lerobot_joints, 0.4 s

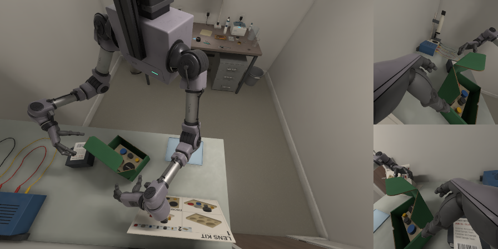R joints 20 18 88 77 -89 -5, 501 -184 210, -41 67 -62, 85 53 0, 96, tips 15 -7 124, 26 104 125, 5 104 125, -16 104 122, -40 101 104. L joints 21 18 86 77 -90 -6, 503 184 210, -43 -66 -61, -84 54 0, 94, tips 15 7 124, 25 -100 125, 5 -105 125, -16 -104 122, -39 -98 105. Torso joints 739. Base. Camera 468 428 938, -47 -22 -86, -52 85 7
{"right_j1.pos": 19.7, "right_j2.pos": 18.3, "right_j3.pos": 87.8, "right_j4.pos": 76.8, "right_j5.pos": -89.2, "right_j6.pos": -4.7, "right_grip.pos": 100, "right_thumb_x.pos": 15.1, "right_thumb_y.pos": -7.3, "right_thumb_z.pos": 124.4, "right_index_x.pos": 25.7, "right_index_y.pos": 103.6, "right_index_z.pos": 124.8, "right_middle_x.pos": 5.0, "right_middle_y.pos": 104.5, "right_middle_z.pos": 125.3, "right_ring_x.pos": -15.9, "right_ring_y.pos": 104.2, "right_ring_z.pos": 121.7, "right_little_x.pos": -39.5, "right_little_y.pos": 101.2, "right_little_z.pos": 103.6, "left_j1.pos": 20.9, "left_j2.pos": 18.0, "left_j3.pos": 86.1, "left_j4.pos": 76.9, "left_j5.pos": -90.3, "left_j6.pos": -5.7, "left_grip.pos": 98, "left_thumb_x.pos": 15.3, "left_thumb_y.pos": 7.1, "left_thumb_z.pos": 124.0, "left_index_x.pos": 25.4, "left_index_y.pos": -99.7, "left_index_z.pos": 125.1, "left_middle_x.pos": 5.0, "left_middle_y.pos": -104.6, "left_middle_z.pos": 125.1, "left_ring_x.pos": -15.9, "left_ring_y.pos": -104.4, "left_ring_z.pos": 121.6, "left_little_x.pos": -38.8, "left_little_y.pos": -97.9, "left_little_z.pos": 105.4, "t1.pos": 738.9, "forward.pos": 0.0, "left.pos": 0.0, "turn_left.pos": 0.0}

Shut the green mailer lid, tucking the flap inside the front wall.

{"right_j1.pos": 19.7, "right_j2.pos": 13.0, "right_j3.pos": 89.6, "right_j4.pos": 71.2, "right_j5.pos": -90.3, "right_j6.pos": -1.3, "right_grip.pos": 67, "right_thumb_x.pos": 15.2, "right_thumb_y.pos": 11.2, "right_thumb_z.pos": 124.4, "right_index_x.pos": 24.1, "right_index_y.pos": 87.4, "right_index_z.pos": 125.6, "right_middle_x.pos": 5.0, "right_middle_y.pos": 87.5, "right_middle_z.pos": 125.3, "right_ring_x.pos": -14.4, "right_ring_y.pos": 87.3, "right_ring_z.pos": 121.6, "right_little_x.pos": -36.5, "right_little_y.pos": 88.4, "right_little_z.pos": 109.1, "left_j1.pos": 21.2, "left_j2.pos": 12.8, "left_j3.pos": 87.6, "left_j4.pos": 71.3, "left_j5.pos": -91.5, "left_j6.pos": -2.3, "left_grip.pos": 64, "left_thumb_x.pos": 15.4, "left_thumb_y.pos": -11.2, "left_thumb_z.pos": 124.3, "left_index_x.pos": 23.7, "left_index_y.pos": -82.0, "left_index_z.pos": 125.3, "left_middle_x.pos": 5.0, "left_middle_y.pos": -87.6, "left_middle_z.pos": 125.1, "left_ring_x.pos": -14.4, "left_ring_y.pos": -87.5, "left_ring_z.pos": 121.6, "left_little_x.pos": -35.9, "left_little_y.pos": -83.8, "left_little_z.pos": 109.3, "t1.pos": 739.0, "forward.pos": -0.1, "left.pos": 0.0, "turn_left.pos": 0.0}
